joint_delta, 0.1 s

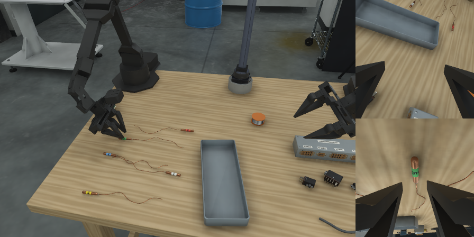R joints 3 22 106 41 64 -121, 439 -331 33, -12 58 -81, -98 -19 0, 27. L joints 20 1 113 53 51 111, 407 211 166, 15 -72 -68, -88 -41 24, 66. Camera 1011 88 629, -73 -28 -62, -32 95 -4

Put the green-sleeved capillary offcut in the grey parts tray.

R504510504505487492501
